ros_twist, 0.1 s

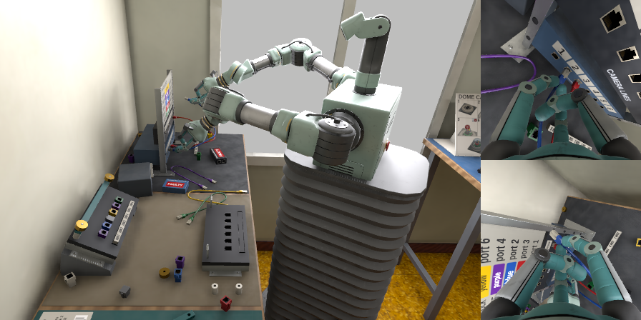R 744 -133 220, 79 24 -57, -54 -16 -82, 15, tips 0 28 100, 8 5 147, -9 5 147. L 688 50 73, 61 41 -68, 67 18 72, 16, tips 0 -28 100, 9 -6 147, -8 -4 146. Base. Camera -113 997 697, 41 -77 -48, -87 -49 5

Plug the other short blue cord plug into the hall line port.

right_twist: {linear: {x: 0.000, y: 0.000, z: 0.000}, angular: {x: 0.00, y: 0.00, z: 0.00}}
right_gripper: {position: 0.019}
right_thumb: {thumb_x: 0.000, thumb_y: 0.000, thumb_z: 0.000}
right_index: {index_x: 0.000, index_y: 0.000, index_z: 0.000}
right_middle: {middle_x: 0.000, middle_y: 0.000, middle_z: 0.000}
left_twist: {linear: {x: 0.014, y: 0.003, z: 0.004}, angular: {x: 0.00, y: 0.00, z: 0.00}}
left_gripper: {position: 0.018}
left_thumb: {thumb_x: 0.000, thumb_y: 0.000, thumb_z: 0.000}
left_index: {index_x: 0.000, index_y: 0.000, index_z: 0.000}
left_middle: {middle_x: 0.000, middle_y: 0.000, middle_z: 0.000}
cmd_vel: {linear: {x: 0.000, y: 0.000}, angular: {z: 0.00}}
